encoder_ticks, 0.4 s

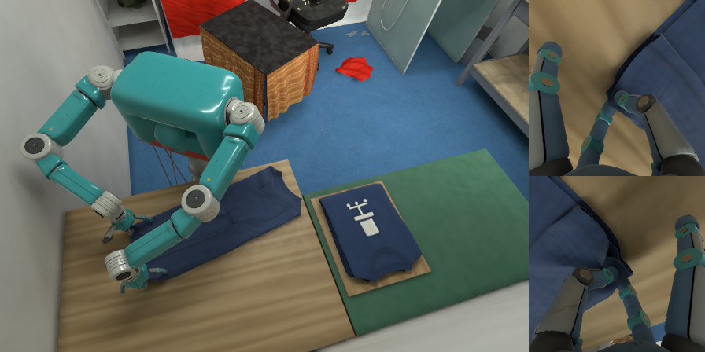R joints 80 31 -83 93 -98 78 32, 437 -70 39, 0 -2 -100, -69 -72 1, 0, tips 0 -7 122, 79 0 121, 0 5 126, -75 0 122. L joints 84 14 -81 39 -90 77 -94, 593 80 40, 2 -1 -100, -71 -71 -1, 0, tips 0 6 124, 76 0 122, 0 -8 126, -75 0 122. Torso joints 413. Base. Camera 652 545 1132, -48 -16 -86, -33 94 0
2957,2398,1100,3104,929,2939,2413,0,0,-7,122,79,0,121,0,5,126,-75,0,122,3000,2207,1125,2488,1026,2922,975,0,0,6,124,76,0,122,0,-8,126,-75,0,122,413,0,0,2048

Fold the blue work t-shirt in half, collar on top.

2958,2399,1101,3107,930,2941,2416,0,0,22,97,75,0,122,0,-40,74,-75,0,122,3000,2213,1125,2497,1026,2923,979,1,0,-28,94,76,0,122,0,37,74,-75,0,121,413,0,0,2048
